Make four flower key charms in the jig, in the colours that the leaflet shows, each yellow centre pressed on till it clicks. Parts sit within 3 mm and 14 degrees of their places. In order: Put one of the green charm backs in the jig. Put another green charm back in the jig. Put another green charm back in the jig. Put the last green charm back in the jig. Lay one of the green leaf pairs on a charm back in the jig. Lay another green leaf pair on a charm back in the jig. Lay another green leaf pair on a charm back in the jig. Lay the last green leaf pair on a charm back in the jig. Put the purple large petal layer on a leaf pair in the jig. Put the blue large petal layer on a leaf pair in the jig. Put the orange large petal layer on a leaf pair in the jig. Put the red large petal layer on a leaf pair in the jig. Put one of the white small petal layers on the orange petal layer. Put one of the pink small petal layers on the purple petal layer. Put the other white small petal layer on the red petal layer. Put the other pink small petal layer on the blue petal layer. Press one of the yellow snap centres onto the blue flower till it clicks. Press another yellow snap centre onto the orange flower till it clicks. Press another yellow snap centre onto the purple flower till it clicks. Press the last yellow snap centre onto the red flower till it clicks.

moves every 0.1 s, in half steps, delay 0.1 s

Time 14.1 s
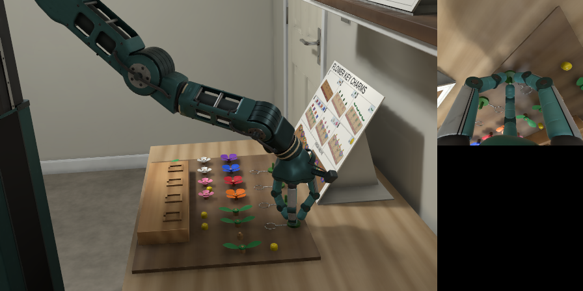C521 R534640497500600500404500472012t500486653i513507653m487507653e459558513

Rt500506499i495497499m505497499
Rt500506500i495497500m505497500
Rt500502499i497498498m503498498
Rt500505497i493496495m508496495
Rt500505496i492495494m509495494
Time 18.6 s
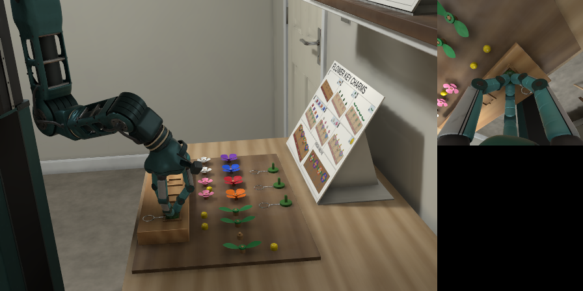C521 R466632498500600500404500471005t500490653i510506653m490506653e399586534

Rt500498500i502501500m499501500
Rt500498500i502501500m498501500
Rt500497500i503501500m497501500
Rt500495500i504503500m496502500
hold
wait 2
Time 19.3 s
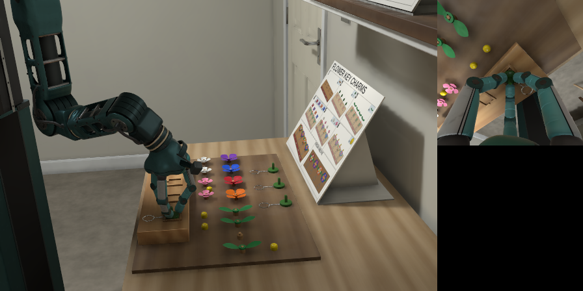C521 R466632498500600500404500471015t500484653i514508653m486508653e399586534

R502498500
R500496500
R500488500
R500478500
R504472499
R509470502
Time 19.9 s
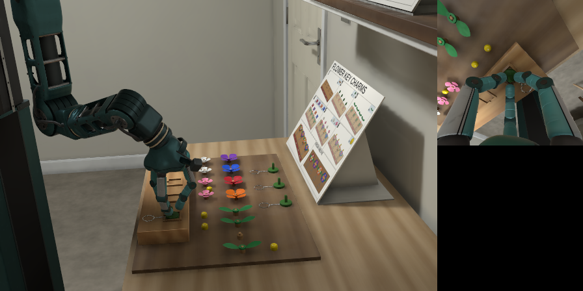C521 R466629498500600500404500471016t500484653i515508653m486508653e400586534

R525476509
R547486518
R574494527
R594498534
R602498536
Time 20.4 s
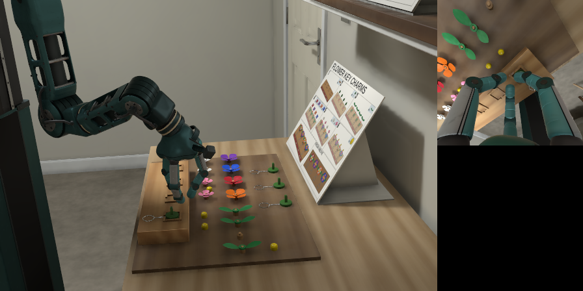C521 R477625502500600500404500471016t500484653i515508653m486508653e408585529

R607500539502498498500
R607500539
R605500538
R605502538
R605506538
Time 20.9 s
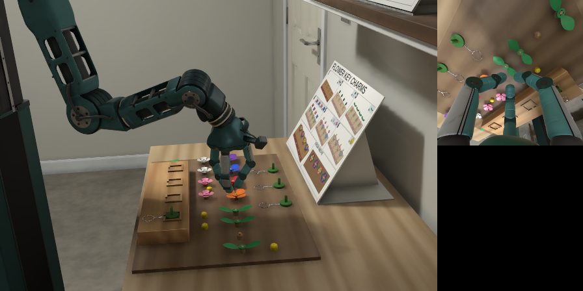C521 R502625511500600500405500470017t500484653i515508653m486508653e424582526

R601514537500498498500
R594526534
R580532529
R562532521
R540526512
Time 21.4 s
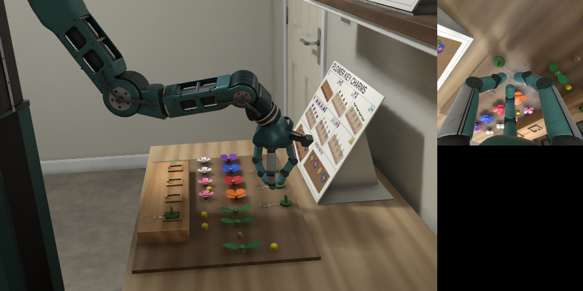C521 R528630521499600500405499469017t500484653i515508653m486508653e448570526

R520518506
R507508503
R502502500
hold
R500500498500500500500
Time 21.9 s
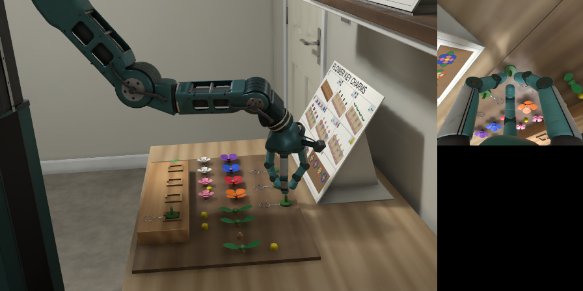C521 R532633522500600500405500469017t500484653i515508653m486508653e451568527

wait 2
R500508500
R500518500
R500526500500502500500
R500530498
R500526500
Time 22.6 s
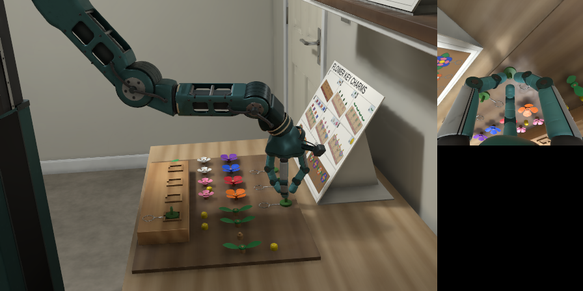C521 R532637522500600500405500470017t500484653i515508653m486508653e451568526

R500516500
R500508500
hold
R500500500
hold
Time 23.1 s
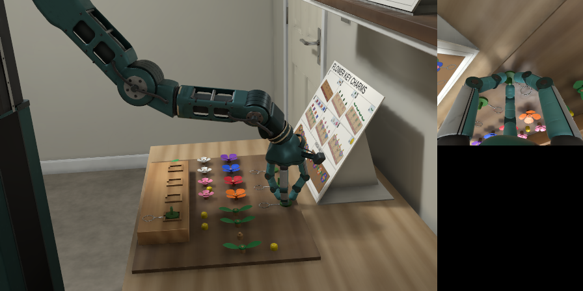C521 R532640522500600500405500470017t500484653i515508653m486508653e452567526

Rt500503500i497498500m503498500
Rt500505500i495497500m505497500
Rt500505500
Rt500505500i494497500m505497500
Rt500505500i494497500m506497500
Rt500501499i494497499m503498499
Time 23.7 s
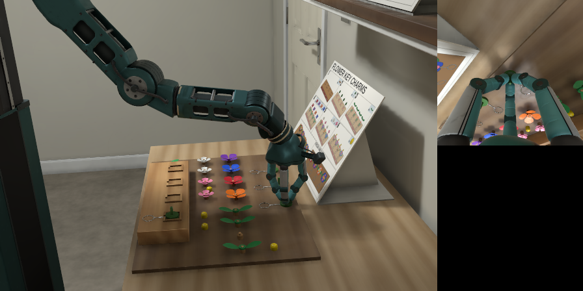C521 R532640522500600500405500470005t500489653i510506653m490506653e452567526

Rt500503498i495497497m505497497
Rt500506496i492495494m509495494
R500500500
R500496500i493496495m508495495
R496490499
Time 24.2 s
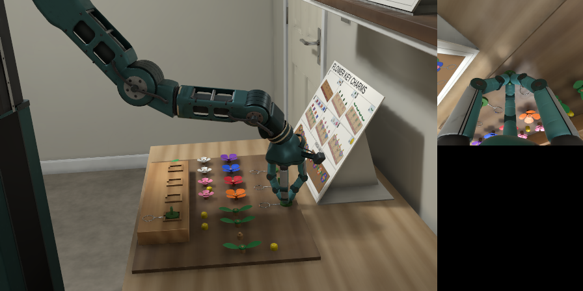C521 R532640522500600500405500470003t500490652i508505653m491505653e452567526

R479476499
R457462499
R428452498
R405450497
R388460496
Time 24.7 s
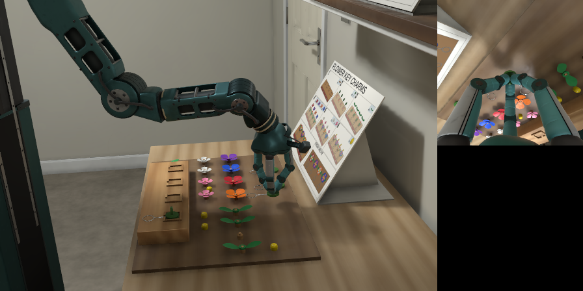C521 R522632522501600500405501470003t500490652i508505652m491505653e442574527

R385472497
R385486497
R385494497
R384500495
R385502497501498504500
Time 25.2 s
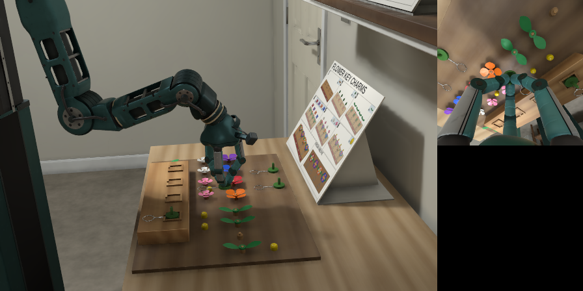C521 R493627521501600500405501470003t500490652i508505652m491505653e415584530

R393504497
R401508498
R421512497
R442514499
R467512499
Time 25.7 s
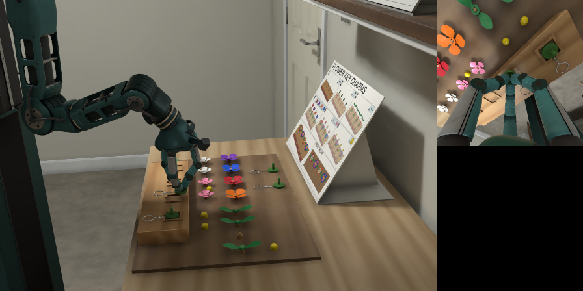C521 R467629520500600501405500470003t500490652i508505652m491505653e390585538

R485508499i494496497m508494495
R498504498m508494495
Rm508494495
Rt500505498m507494495
Rm507494495
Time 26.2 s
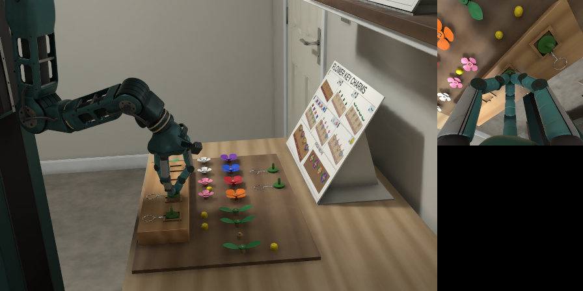C521 R465630520500600500405500470003t500490652i508505653m492505653e388585538

Rm507494495
Rm507494495
R500500500m507494495
Rm507494495
Rm507494495
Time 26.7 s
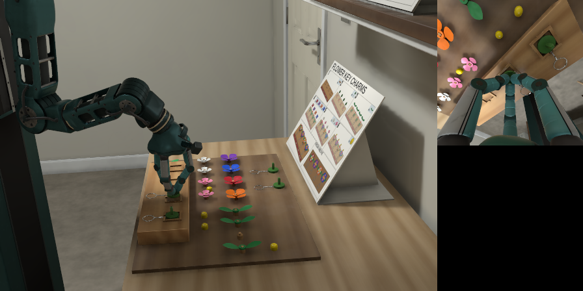C521 R465630520499600500405500470003t500490652i508505653m491505652e388585538

R498500500500498498500m507494495
R498502500500496498500m507494496
R500504500500496500500m507494496
R500506500m507494496
R500506500m508494495
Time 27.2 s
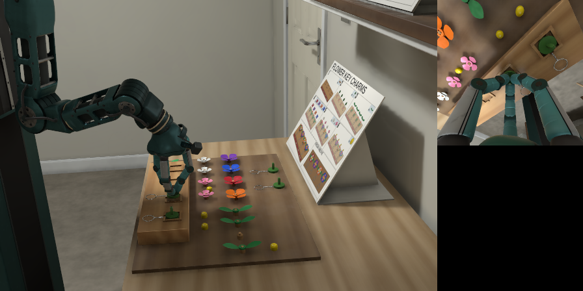C521 R465630520500600500405500467003t500490652i508505653m491505652e388585539

R500506500m507494495
R500506500m507494495
R500506500m507494496
R500506500m507494496
R500504500m507494496
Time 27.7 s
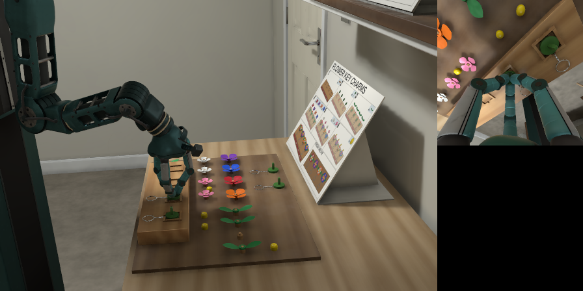C521 R465632520500600500405500467003t500490652i508504652m491505653e388585539

Ri495497497m508493496
Rm508493495
Rt500504498i496497498m506495497
Rt500501499i498499499m502498499
Rt500499500i501500500m499500500
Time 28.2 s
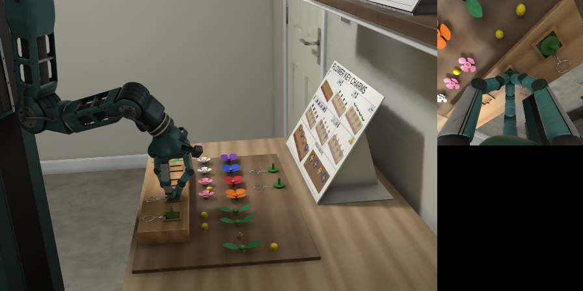C521 R465632520500600500405500467004t500490652i508505653m491505653e388585539

Rt500499500m499501500
Rt500498500i501501500m498501500
Rt500497500i502501500m498501500
Rt500495500i505503500m496503500
Rm496502499
hold
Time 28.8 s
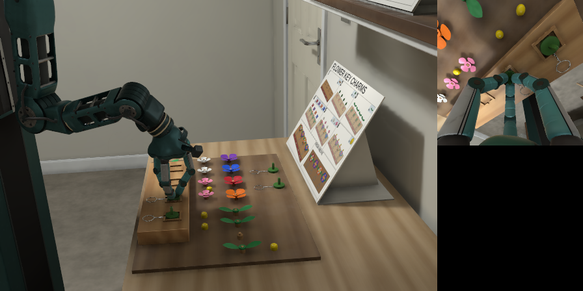C521 R465632520500600500405500467012t500485653i512507653m487507653e388585539

hold
hold
R500496500
R500492500
R500482500
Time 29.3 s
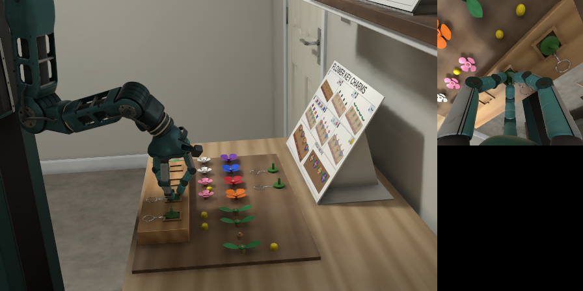C521 R465631520500600500405500467017t500483653i514508653m485508652e388585539

R500474500
R504472501
R513474505500496500500
R538480516500492500500
R563490525500486500500
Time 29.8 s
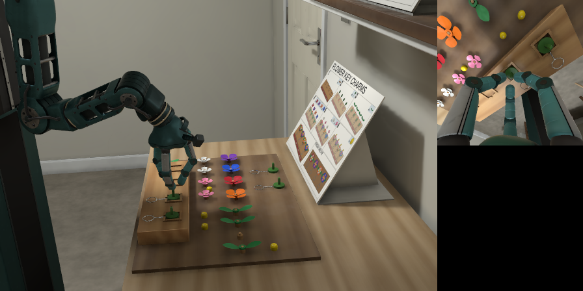C521 R468625522500600500406500465017t500483653i514508653m485508652e392585537

R588498534500482500500
R599500539500478500500
R606498542500478500500
R606498542500478500500
R606498542502476500500
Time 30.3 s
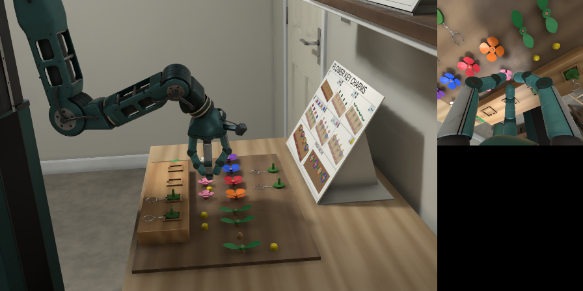C521 R493625531499600499414499449017t500483653i514508653m485508652e415584532

R604500544502476498500
R604504542502478498500
R604510542502478498500
R599520539502478498500
R588530536500480498500
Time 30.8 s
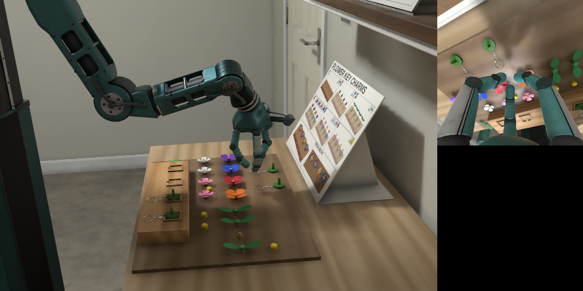C521 R517626541499600500425499434017t500483653i514508653m485508652e436577532

R570534527500484498500
R551532519502490498500
R529522510502494498500
R513512505
R504506501
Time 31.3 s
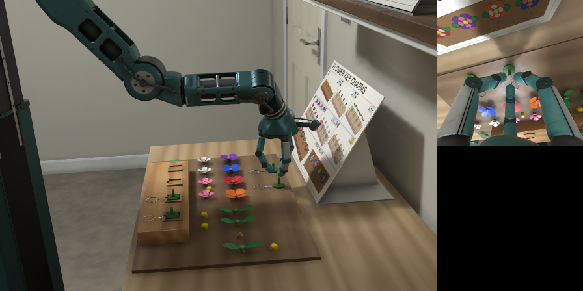C521 R531633547500600500433499426017t500483653i514508653m485508652e454566534

hold
hold
hold
hold
R500508500500498500500
R498516500
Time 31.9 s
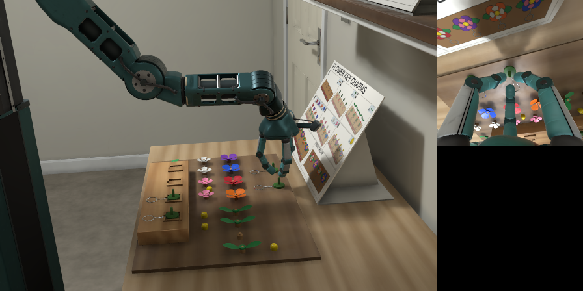C521 R531634547500600500433500426017t500483653i514508653m485508652e454566534

R498524500500498500500
R500528500500498500500
R500524500500498500500
R500516500
R500508500
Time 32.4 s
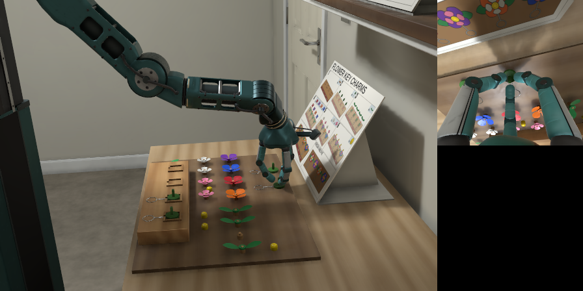C521 R531640547500600500434500425017t500483653i514508653m485508652e456565534

hold
hold
hold
Rt500505500i495497499m504498500
hold
Rt500505500i495497499
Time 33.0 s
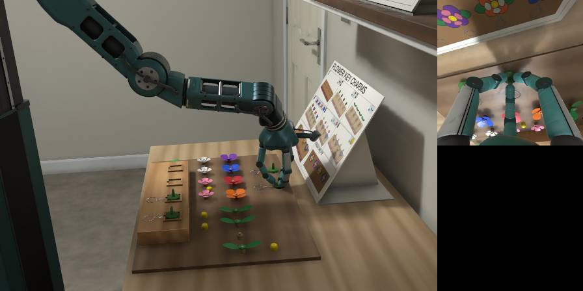C521 R531640547500600500434500425011t500487653i511507653m487507652e456564534

Rt500505500i496497500m504498500
Rt500505500i496498500m504498500
Rt500503500i500500501m504498500
Rt500502499i497498499m502499499
R500500500t500506497i493496496m506497496
R500498500t500505497i494496496m505497497
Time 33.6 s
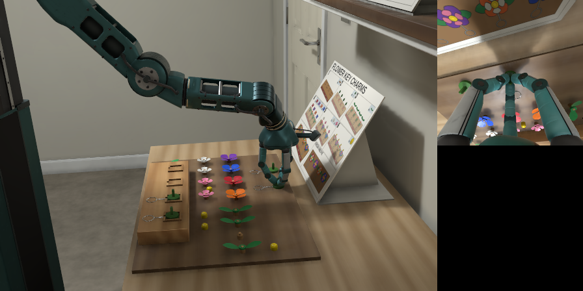C521 R531640547500600500434500425005t500490653i509505653m490506653e456564534

R500494500
R496484501
R487472505i496497497
R465462510
R438454516
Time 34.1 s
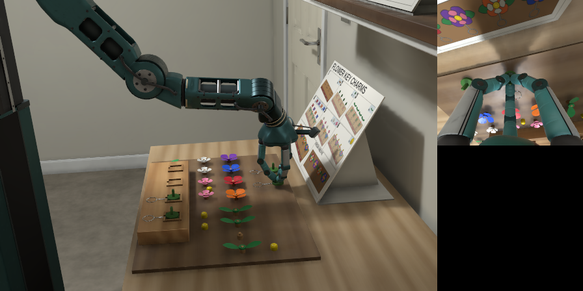C521 R530637548500600500434500425004t500490653i508505652m490506652e454566534

R415454521i495497497m505497497
R401462524t500505497i494496497
R394474528500502502500t500506497m506496496
R392488528
R394496528
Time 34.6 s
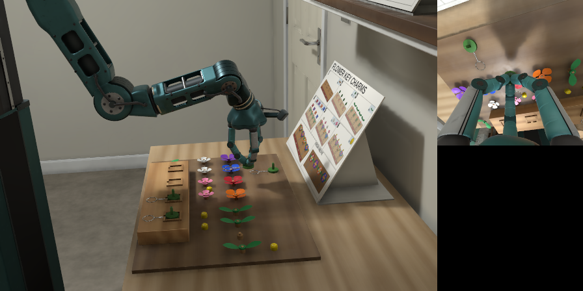C521 R509627553501600500434501425003t500490652i508505652m491505652e432579536

R396500528
R394502528
R394502528
R399504527500502502500
R407506525
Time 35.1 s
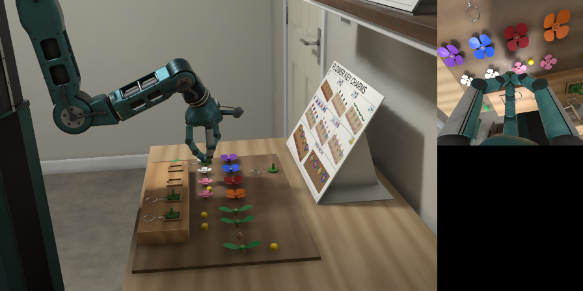C521 R479627561501600500433500425003t500490653i508505652m491505652e402586535

R422510519t500505497i495497497m505497497
R442514515t500504498i496497498m504498498
R463514510i496497498
R481510506i496497498
R492504502
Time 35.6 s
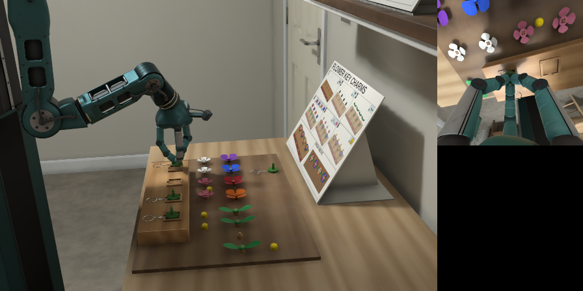C521 R463629565500600500433500426004t500490652i508505652m491505652e390585531

R498502500
hold
hold
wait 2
R500500500500504500500
R502502502500506500500
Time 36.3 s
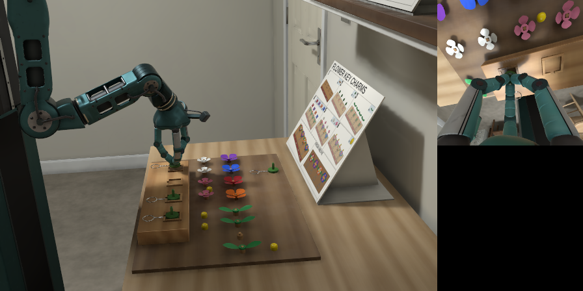C521 R463630565500600500432500427004t500490652i508505652m491505652e390585531

R502504502
R500506502
R500506500
R500506500
R500506500
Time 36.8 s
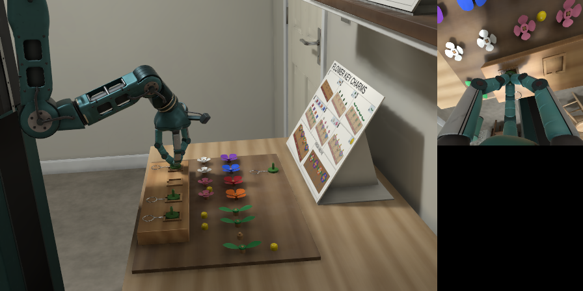C521 R463631565500600500431500428004t500490652i508505652m491505652e390585530

R500506500
hold
R500502500
hold
hold
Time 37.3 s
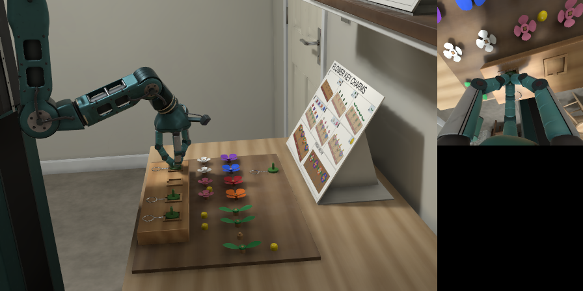C521 R463632565500600500431500428004t500490652i508505652m491505652e390585530

Rt500503499i497497498m503498499
Rt500501500i499499500m501499500
Rt500499500i501500500m499500500
Rt500499500i501501500
Rt500498499i502501499m498501499
Rt500497500i502501500m498501500
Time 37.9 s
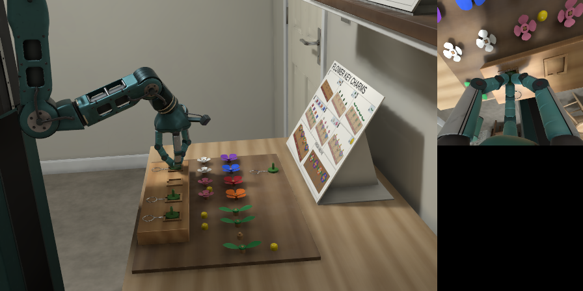C521 R463632565500600500431500428006t500489653i510506653m489506652e390585530

Rt500495500i505503500m496502500
Rt500496500
Ri503502500
hold
hold
R500496500
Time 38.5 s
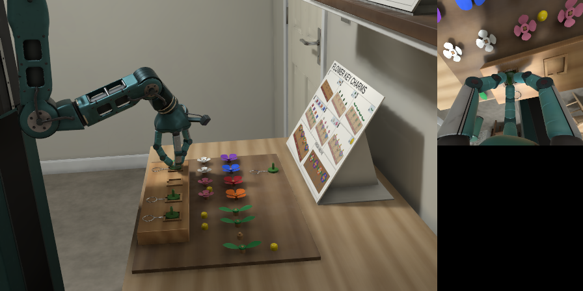C521 R463632565500600500431500428016t500484652i514508652m486508652e390585530

R500492500
R500484500
R500474500
R504468501
R513470501
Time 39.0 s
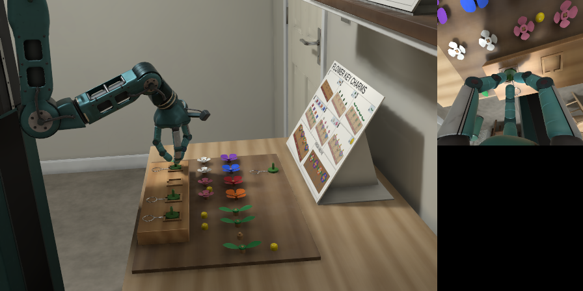C521 R463627565500600500431500428016t500484652i514508652m486508652e391585531

R533478503
R559486505
R584494508
R601498510
R609500510500498498500
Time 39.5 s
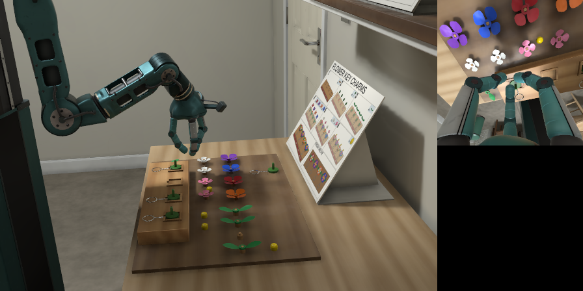C521 R479624567499600500431500428016t500484652i514508652m486508652e407585536

R609500510500498498500
R607500511
R609500510
R609506510500498498500
R607514511
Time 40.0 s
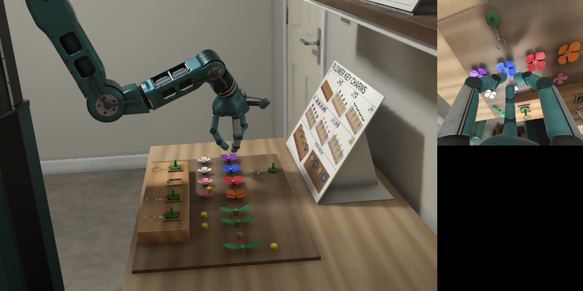C521 R508625570499600500432499427016t500484652i514508652m486508652e433578542

R599524511
R590532508
R569534507502498498500
R550530505
R527522502
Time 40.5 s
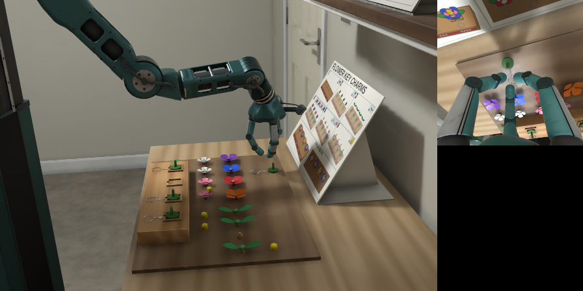C521 R527631572499600500433499426016t500484652i514508652m486508652e450568545

R513512501
R504506499
hold
R500500500500500500500
hold
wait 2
